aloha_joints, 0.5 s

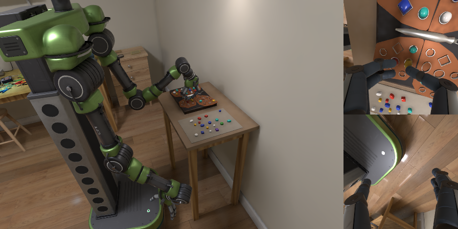R joints 17 0 57 15 -112 24, 257 -248 456, -29 8 -95, 73 -63 -28, 126, tips 0 -75 146, 12 74 147, -12 74 147. L joints -1 11 117 -9 -98 -166, 520 225 829, -15 -5 -99, 95 28 -16, 17, tips 0 18 129, 12 -17 131, -12 -17 131. Torso joints 500. Base. Camera 329 -868 1505, 5 81 -58, 99 -12 -9
[-0.012, 0.198, 2.033, -0.151, -1.706, -2.899, 0.14, 0.000, 0.018, 0.129, 0.012, -0.017, 0.131, -0.012, -0.017, 0.131, 0.297, 0.001, 0.997, 0.265, -1.950, 0.414, 1.00, 0.000, -0.075, 0.146, 0.012, 0.074, 0.147, -0.012, 0.074, 0.147, 0.500, 0.000, 0.000, 0.000]

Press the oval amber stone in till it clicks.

[-0.012, 0.171, 2.005, -0.146, -1.663, -2.890, 0.13, 0.000, 0.018, 0.129, 0.012, -0.017, 0.131, -0.012, -0.017, 0.131, 0.297, 0.003, 0.995, 0.265, -1.950, 0.415, 1.00, 0.000, -0.075, 0.146, 0.012, 0.074, 0.147, -0.012, 0.074, 0.147, 0.500, 0.000, 0.000, 0.000]
